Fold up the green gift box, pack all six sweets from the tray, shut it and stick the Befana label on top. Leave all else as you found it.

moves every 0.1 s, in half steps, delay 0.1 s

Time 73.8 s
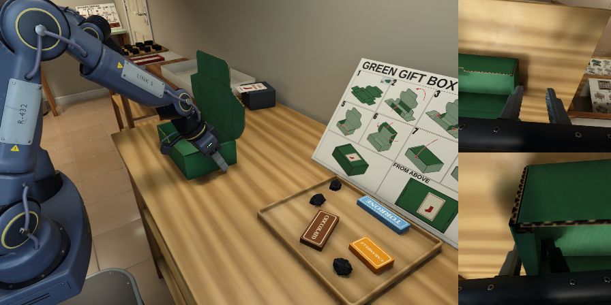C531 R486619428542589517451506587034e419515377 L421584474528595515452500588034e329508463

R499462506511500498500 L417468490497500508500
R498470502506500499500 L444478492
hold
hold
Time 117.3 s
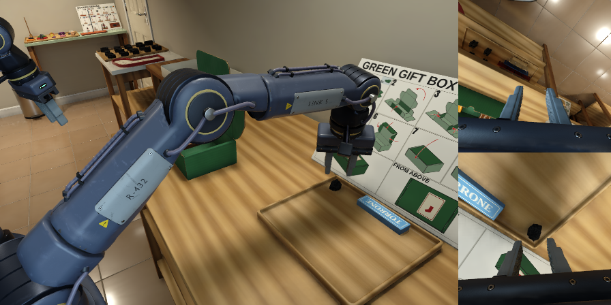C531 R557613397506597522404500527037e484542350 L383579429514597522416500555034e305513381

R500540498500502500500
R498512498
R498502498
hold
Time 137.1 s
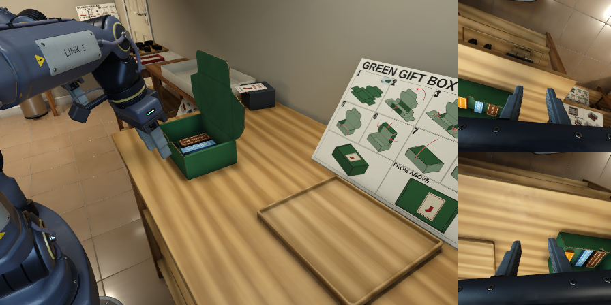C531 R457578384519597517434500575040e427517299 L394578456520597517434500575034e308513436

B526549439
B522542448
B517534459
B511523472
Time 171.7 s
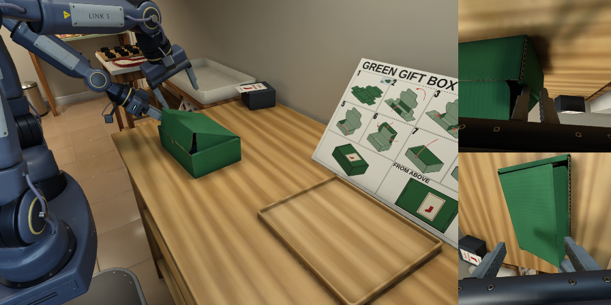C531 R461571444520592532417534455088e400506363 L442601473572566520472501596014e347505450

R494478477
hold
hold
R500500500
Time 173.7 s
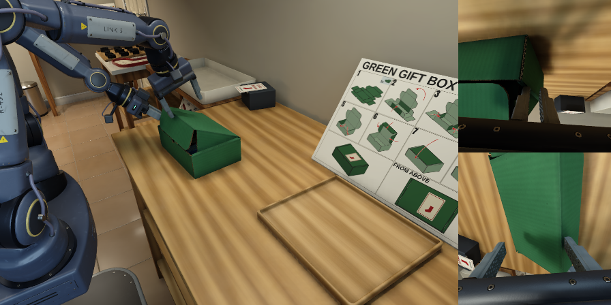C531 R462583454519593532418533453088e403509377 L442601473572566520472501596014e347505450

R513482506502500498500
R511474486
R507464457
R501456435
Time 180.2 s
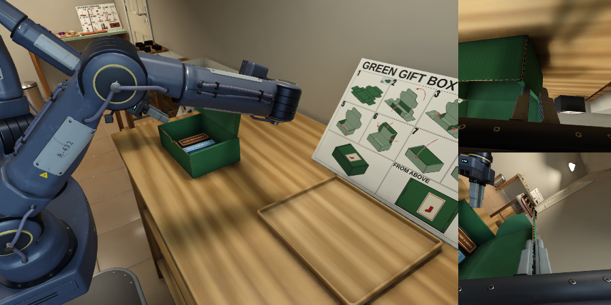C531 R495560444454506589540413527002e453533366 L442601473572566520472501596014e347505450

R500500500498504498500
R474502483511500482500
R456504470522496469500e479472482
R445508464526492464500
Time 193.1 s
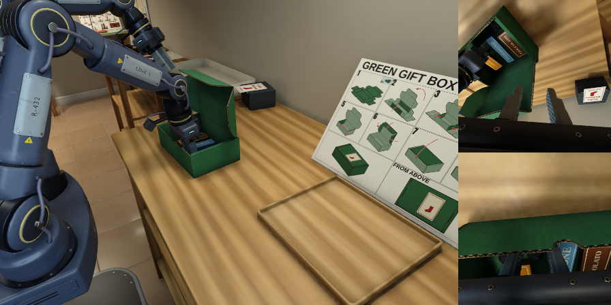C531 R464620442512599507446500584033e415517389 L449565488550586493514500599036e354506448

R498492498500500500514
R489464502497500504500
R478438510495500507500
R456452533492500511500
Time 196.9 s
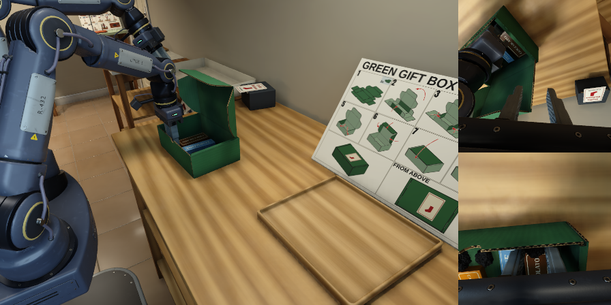C531 R449614459505600503446500584029e408520398 L449565488550586493514500599036e354506448

R549498531517500474500
R548504530516500476500
R531508518511500484500
R515510507506500491500
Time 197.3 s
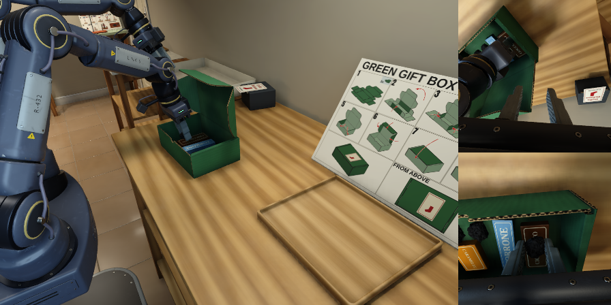C531 R459614466522596514445500584029e407521400 L449565488550586493514500599036e354506448

R504508501503500496500
R500504500502500498515
R498502498500500500514
hold
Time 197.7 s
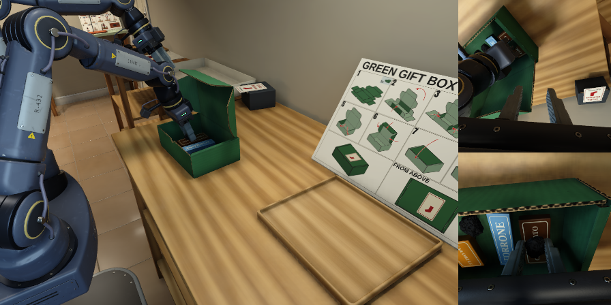C531 R460615466525596516445500584029e406522400 L449565488550586493514500599036e354506448

hold
hold
hold
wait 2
R498494498
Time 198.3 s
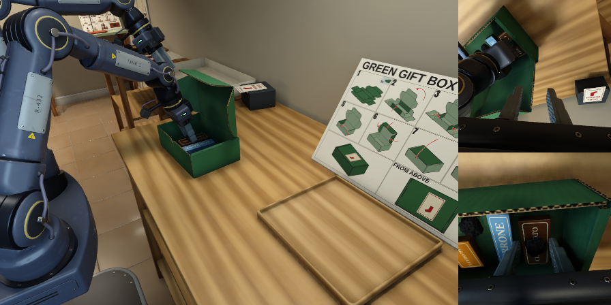C531 R460616466525596515445501584043e406522400 L449565488550586493514500599036e354506448

R490468490
R486442473502498500493
R507440438504490499500
R537458405505482497500
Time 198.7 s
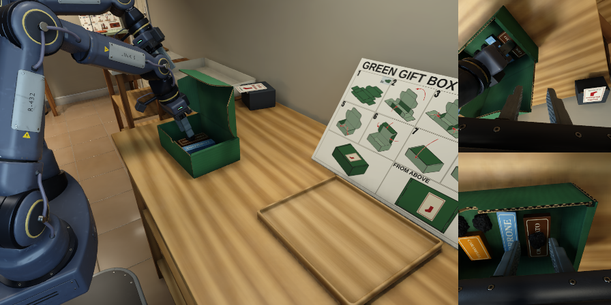C531 R459606460525595518443500582043e405516391 L449565488550586493514500599036e354506448

R555468392507474495500
R557466390507468493500
R556454396507464493500
R553442402509460493500
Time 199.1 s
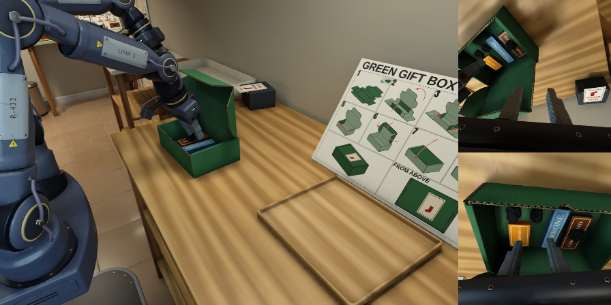C531 R471599438523593528426498567036e413509367 L449565488550586493514500599036e354506448

R549426413509460493500
R545412427510462492500
R544396447510462492500
R545388465509464493500
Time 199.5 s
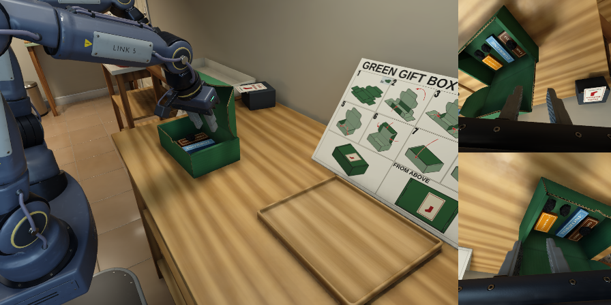C531 R480583423519590540411498546036e415508349 L449565488550586493514500599036e354506448

R554408493507470495500e520506514
R563434509505476495500
R545466512503486496500
R517488505
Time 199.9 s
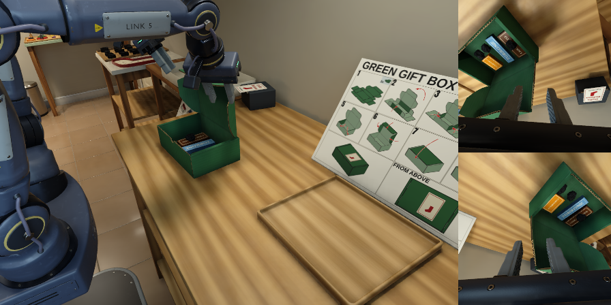C531 R493566422513587548404500526036e420510350 L449565488550586494513500599036e354506448

hold
R496500501500500500500
hold
hold
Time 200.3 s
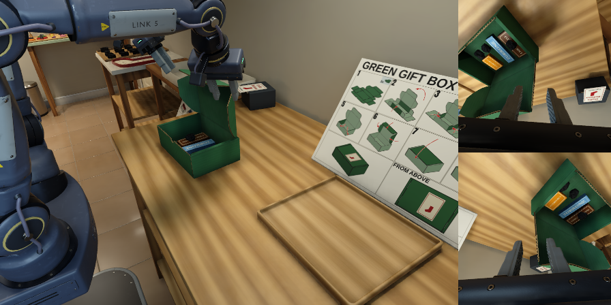C531 R493566422513587548403500526036e420510350 L449565488550586493514500599036e354506448

R498500500 L498500500
Re502486502 Le505486497
Re504476503 Le506476499
Re504468503 Le506468501
Re506468503 Le508466501
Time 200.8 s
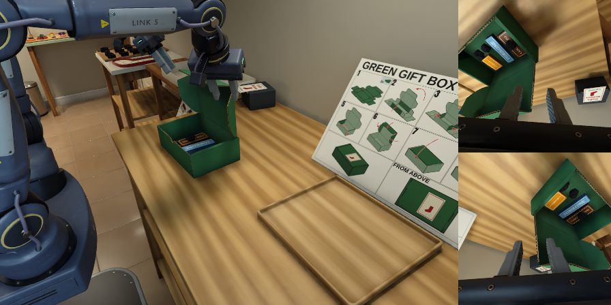C531 R493566422513587548403500526036e421507350 L449565488550586493514500599036e355503448

Re506464503 Le508464501
Re507464505 Le510464502
Re507468505 Le510468502
Re505474505 L498498498e508474501
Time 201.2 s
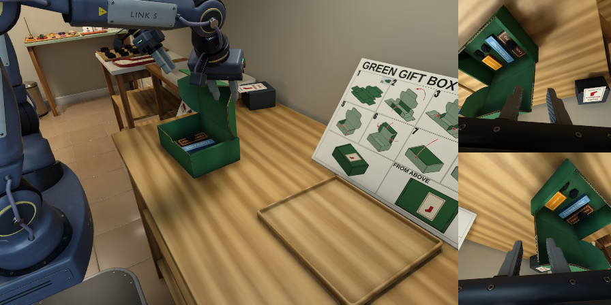C531 R493566422513587548403500526036e422498351 L449565488550586493514500599036e357494449

R498496500e506482503 Le506480501
Re504490503 L498496500
L498498500
hold
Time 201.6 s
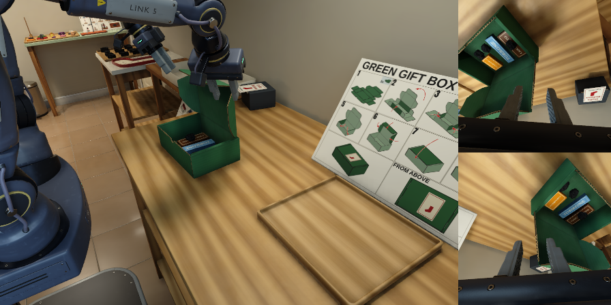C531 R493566422513587548403500526036e422495351 L449565488550586494513500599036e357492449

hold
hold
R502520511500500500495 L513520496500500500494
R504540521 L525542494
R505554527502500500500 L533554496
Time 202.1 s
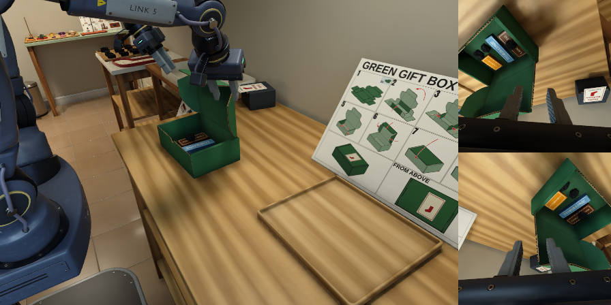C531 R493567423513587548403500526036e423496352 L450566488551586493514500599036e359492449

R504546525502502498500 L529548495
R502526514500502498470 L517528495
L505508497500500500470
R498498500 L498498500
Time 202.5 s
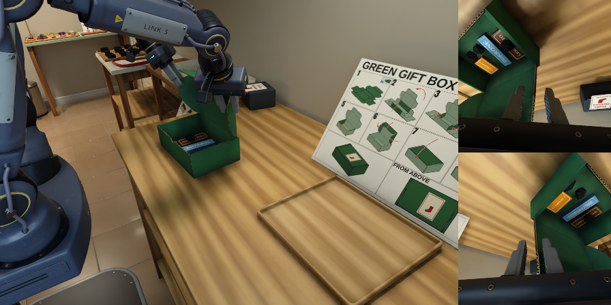C531 R495577428514587548404500527009e427498357 L456577487550586493513500599023e368494449

hold
hold
hold
hold
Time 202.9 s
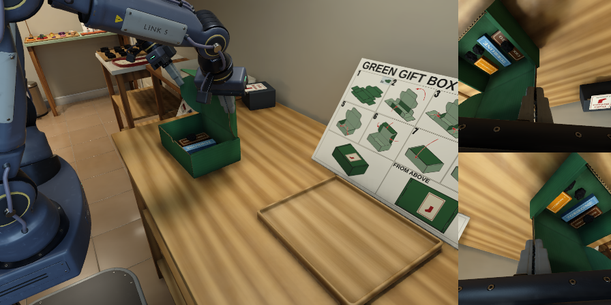C531 R495577428514587548404501527002e427498357 L456576487550586494513500599002e368494449

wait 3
Le515502482
Le526504468
Le528506464
Le528510464
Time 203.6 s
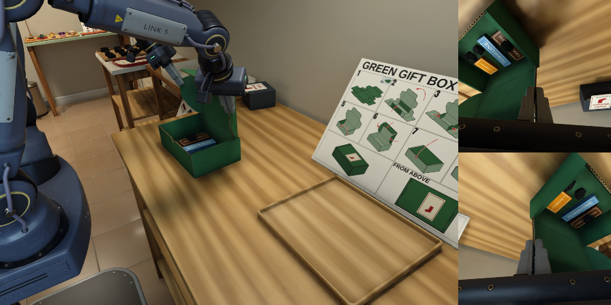C531 R495577428514587548404501527002e427497357 L456576487550586494513500599002e371495444

R491498503502514500500 L499498492500486500500e522508453
R483498505502536500500 L499500482500464500500e511504435
R476498508502550500500 L498500475500450502500
R476498512500554502500 L500500474500446502500
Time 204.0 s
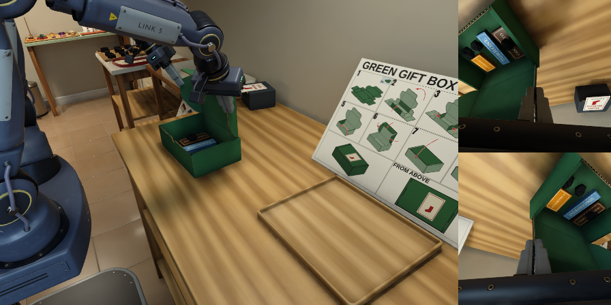C531 R493577428520586546408501539002e424496357 L456576485551586500501499600002e373496435

R477498516500556502500 L504498476500446502500
R479500517500554500500 L506500477500448500500
R481500519502554500500 L508500477500446500500e537552403
R482500519502554500500e442506577 L510500479500446500500e543564406
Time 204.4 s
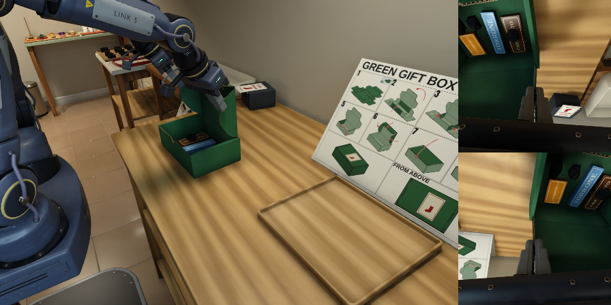C531 R489577432539586532435500576002e410493369 L457576479545586522457500590002e379504410

R482504511505540495500 L503504480503460492500
R478510498513518482500 L489510484511484482500
R474516487517504474500 L477516482517496472500
R470520483519500471500 L473520481519500471500
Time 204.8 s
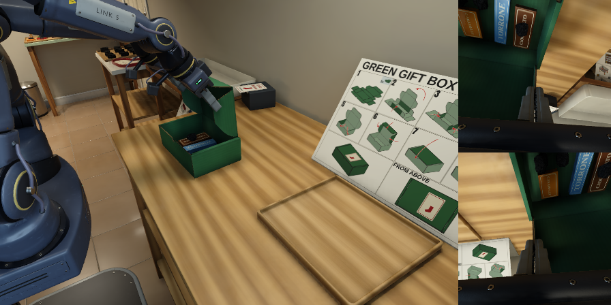C531 R485578433553580528455499589002e398493375 L457578476547580537437501578002e377509398

R472522485519500471500 L476522484519502471500
R476522486519500473500 L476524488519502473500
R478524488517500474500 L473528491518500477500
R482524489517498474500 L475526492518502477500e475438648
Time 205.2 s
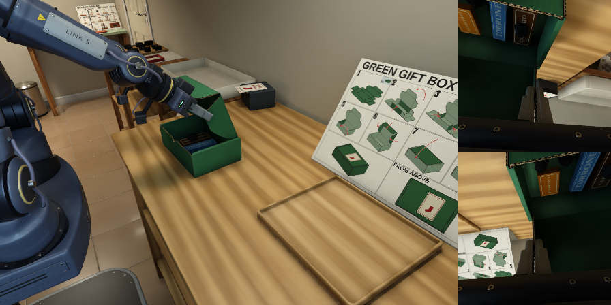C531 R480583430568563538454496589002e386495382 L452583472562562547438503578002e365498411

R484524489515496474500 L479522492518504477500e505470614
R488522486512494476500 L487520494516506480500
R490518486510494479500 L489516494515506484500
R494514489505494483500 L489514496514508488500
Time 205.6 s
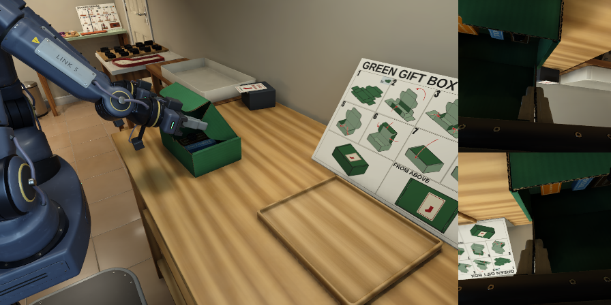C531 R477588427576545546450497586002e384501393 L448588471573544552441503581002e369495427

R493512491504494487515 L490512498512508492500
R497506495501496492512
R498502498
hold
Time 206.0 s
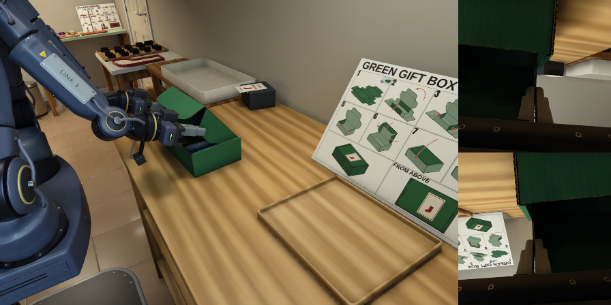C531 R476590426578537550446499584010e385504398 L447590471578537551445501583002e373496428

L498498498
hold
hold
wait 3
R489498492497500508500
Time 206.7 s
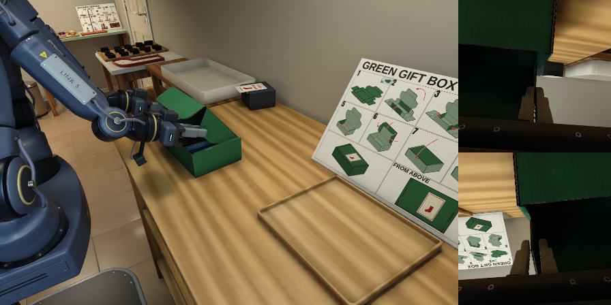C531 R476590426578537550446499584014e385504398 L447590471577538551445501583002e373496427

R462498473483500526500
R440490457469494537500
R451470455461478524500
R474452461459460505500
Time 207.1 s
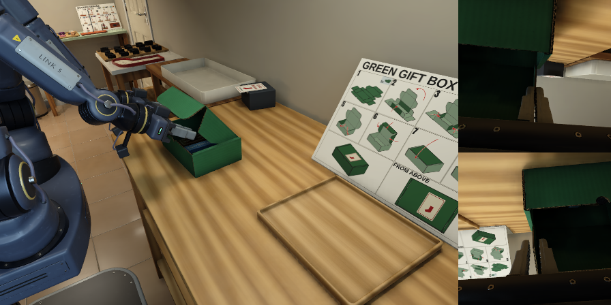C531 R467587419566560546441504580014e383492372 L447590471577538551445501583002e373496427

R487444471458452497500
R491446482458450495540
R491458503456450495540
R492466523458452495540
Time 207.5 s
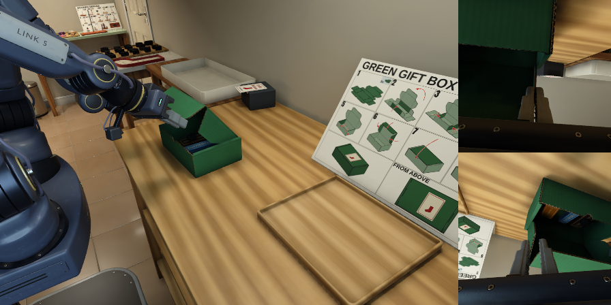C531 R465577416550573546417526549021e393490340 L447590471577538551445501583002e373496427

R491474541463454494539e538502501
R489482551466458494500e515496545
R488488561464456496500e510494569
R486488567462452496500e515496578
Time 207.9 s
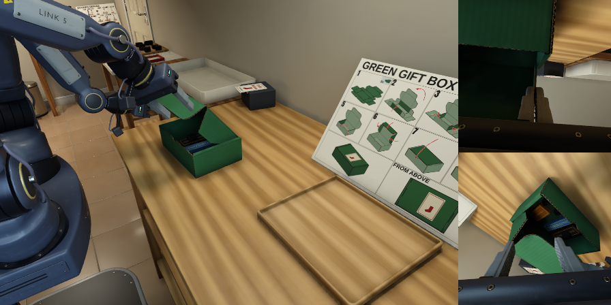C531 R463573424541582541409537517060e398490342 L447590470577538551445501583002e373496427

R486488571460450495500
R486486571458450495500
R486486567460450495500
R488486567462450496500
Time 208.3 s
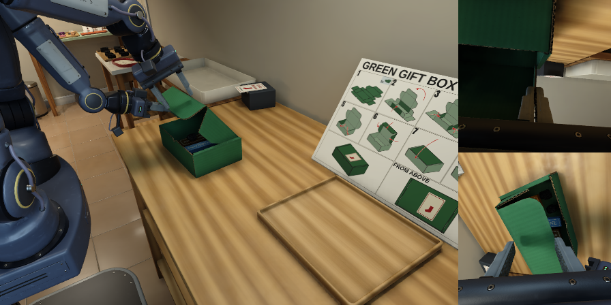C531 R461571439531591527412538472060e401490360 L447590471577538551445501583002e373496427

R492490547472466497500
R495496519488486498500
R498498502
hold
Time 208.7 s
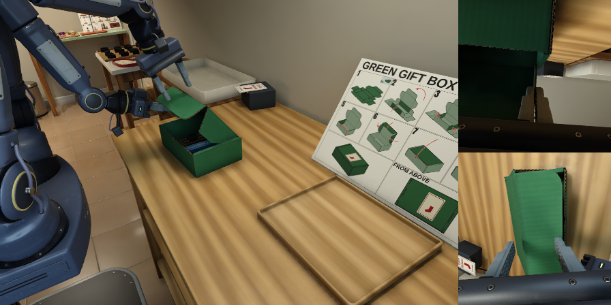C531 R460570447527595518421533448060e403493373 L447590471577538551445501583002e373496427

hold
R504512501
R510530504500498500500
R508536503
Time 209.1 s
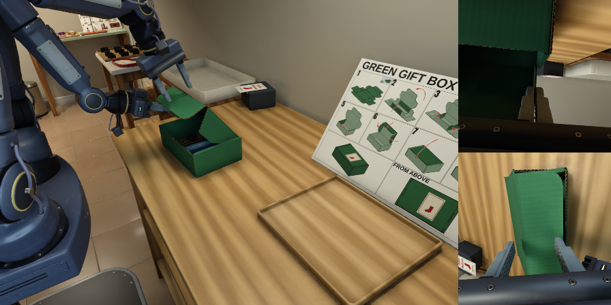C531 R461571447527595518421533449060e404493373 L447590471577538551445501583002e373496427

R498528498 L500498500500500498514
R494514497 L500498500500500498512
R494504497
hold
